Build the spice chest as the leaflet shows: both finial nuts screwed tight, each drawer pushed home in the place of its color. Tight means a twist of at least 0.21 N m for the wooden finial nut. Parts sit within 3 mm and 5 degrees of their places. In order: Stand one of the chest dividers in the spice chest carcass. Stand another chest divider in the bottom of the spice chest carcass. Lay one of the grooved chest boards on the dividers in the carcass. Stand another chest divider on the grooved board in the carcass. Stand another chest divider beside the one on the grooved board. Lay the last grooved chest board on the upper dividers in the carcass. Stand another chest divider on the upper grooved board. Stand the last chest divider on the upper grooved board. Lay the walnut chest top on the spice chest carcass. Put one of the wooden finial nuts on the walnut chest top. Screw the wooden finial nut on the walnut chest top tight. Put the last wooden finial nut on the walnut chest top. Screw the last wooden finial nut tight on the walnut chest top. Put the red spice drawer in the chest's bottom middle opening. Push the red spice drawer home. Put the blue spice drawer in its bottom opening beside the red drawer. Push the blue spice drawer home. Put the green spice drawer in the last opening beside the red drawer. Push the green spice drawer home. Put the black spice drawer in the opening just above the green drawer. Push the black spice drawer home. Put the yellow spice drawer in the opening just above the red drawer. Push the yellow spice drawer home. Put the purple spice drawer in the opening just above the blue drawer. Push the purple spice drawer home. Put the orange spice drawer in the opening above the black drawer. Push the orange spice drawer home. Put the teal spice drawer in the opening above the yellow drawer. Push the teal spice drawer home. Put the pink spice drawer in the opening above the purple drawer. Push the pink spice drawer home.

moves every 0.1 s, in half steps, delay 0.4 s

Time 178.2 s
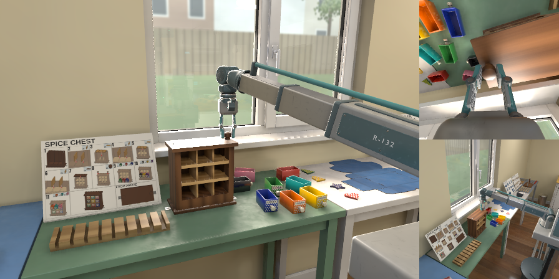C513 R521559531500600500400500498028e535508512

R500502500500660500500
R500502500500660500500
R501502498501658498500
R501502498501658498500
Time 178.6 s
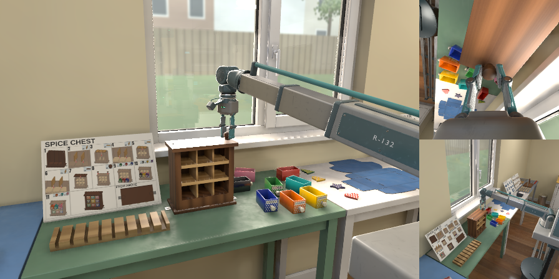C513 R520559531500600500435500576028e535508512

R501502498501660498500
R501502498501660498500
R501502498501660498500
R501502498501660498500
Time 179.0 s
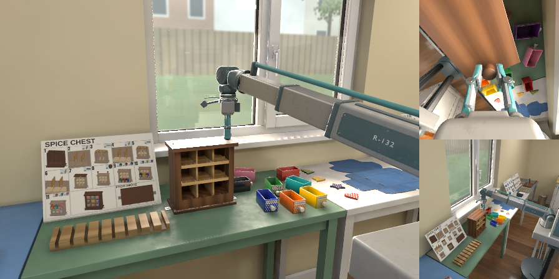C513 R520559531500600500518500598028e535508512

R501502498501660498500
R501502498501660498500
R501502498501660498500
R501502498500660500500
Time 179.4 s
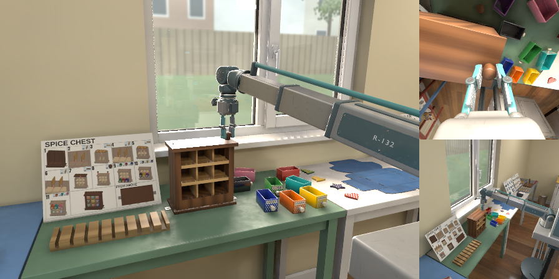C513 R521559531500600500588500548028e535508512

R499502497500660500500
R499502497500658500500
R499502497500658500500
R498502499500658500500
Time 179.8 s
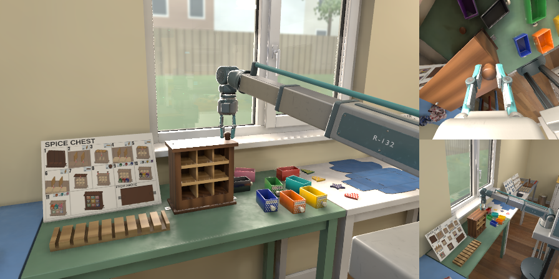C513 R521559531500600500592500461028e535508512

R500502500500660500500
R500502500500654500500
R500502500500622500500
R500502500500584500500
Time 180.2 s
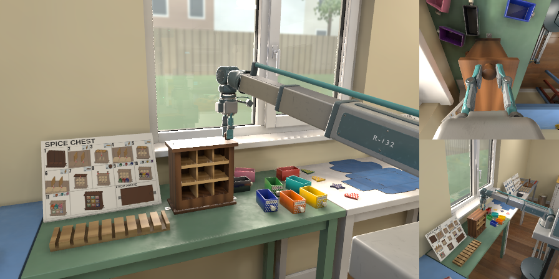C513 R521559531500600500528500404028e535508511

R500502500500546500500
hold
hold
hold
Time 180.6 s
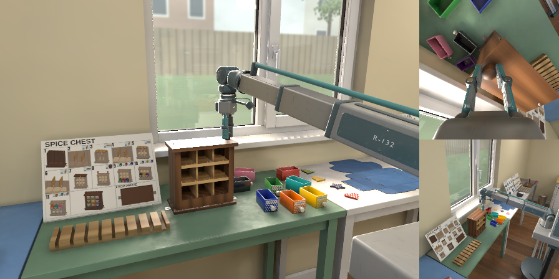C513 R521559531500600500448500414028e535508512

hold
R500502500500504500514
hold
hold
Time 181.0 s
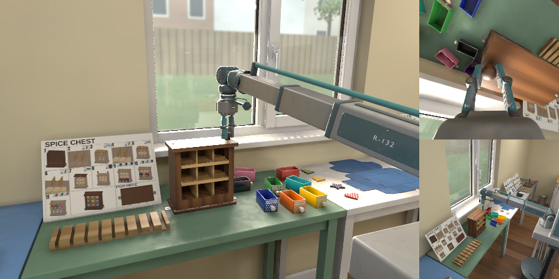C513 R521559531500600500433500426028e535508512

hold
hold
hold
R500478500
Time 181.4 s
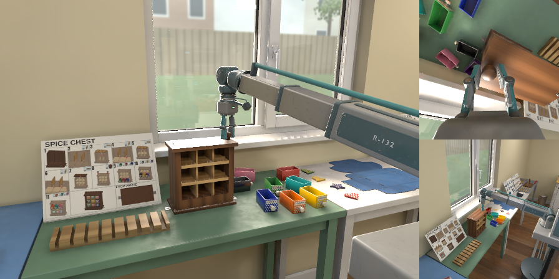C513 R521559531500600500432500427040e535508512

R499456502500498500500
R496436507500490504500
R492430516498478508500
R483438532496458516500
R478450545496440525503
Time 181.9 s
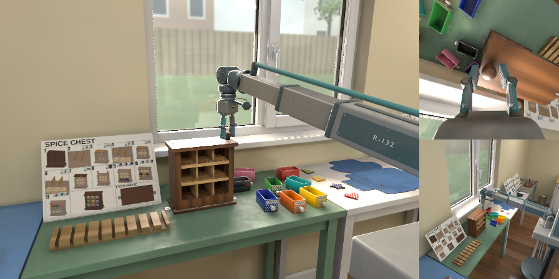C513 R521558531500600500432500427042e535508512

R472468557497428530500
R472484562500422534504
R472502566504422536500
R472516566505422537500
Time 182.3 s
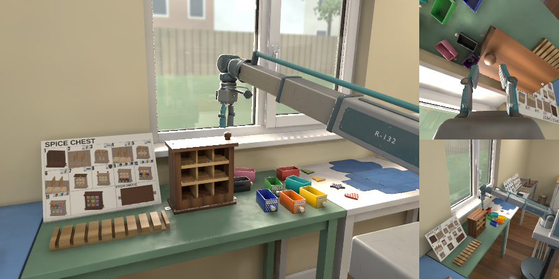C513 R519547534495600498443496418042e535498514

R472526565509422539500
R474532561512426538500
R477534556513438534500
R481534549511454526500
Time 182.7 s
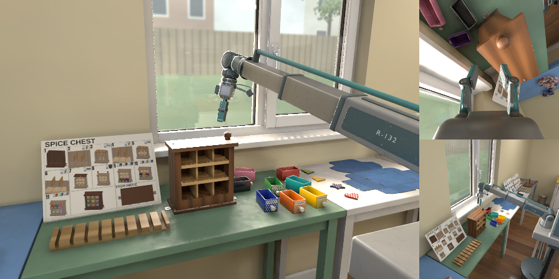C513 R514545544478597492484489402046e539496526

R486524535509470518500
R491516520
R495508509502492505500
hold
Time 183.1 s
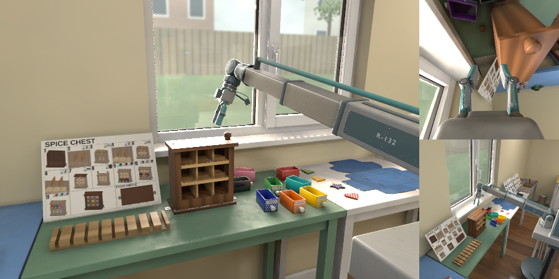C513 R510550554463592486525496403046e543502539

hold
hold
hold
R499520506
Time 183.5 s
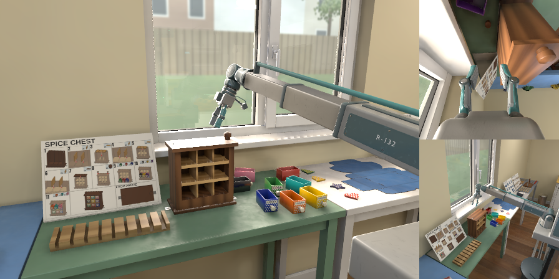C513 R509553558459590485535500406046e544506545

R500544513
R497576523
R495598527
R491614522500498500500
R487624511499496502500
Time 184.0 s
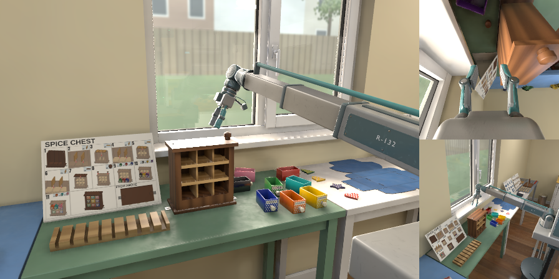C513 R509554558459590485535500406046e544507545

R485626499498488504500
R483628489496482507500
R483626484495476509500
R483626482495474509500
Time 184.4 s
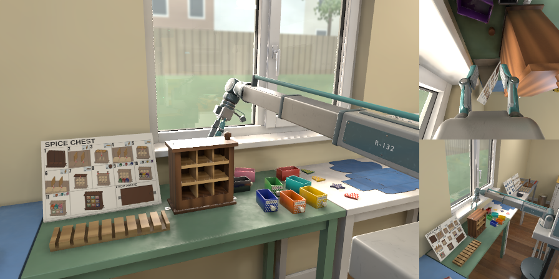C513 R508570562459590484536500407046e543519549

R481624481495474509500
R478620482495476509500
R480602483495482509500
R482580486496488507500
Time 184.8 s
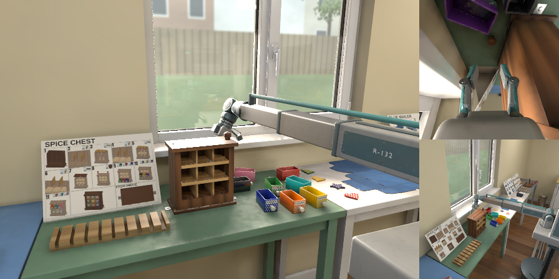C513 R505590560457588478545499411046e541539551

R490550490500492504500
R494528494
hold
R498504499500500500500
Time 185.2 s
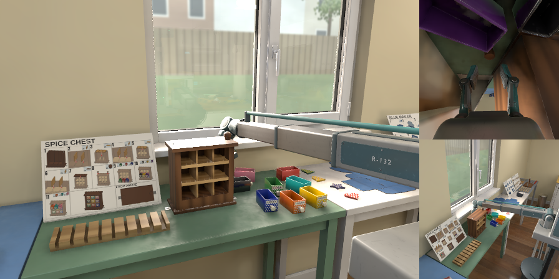C513 R502609557456585470556499417046e538557552

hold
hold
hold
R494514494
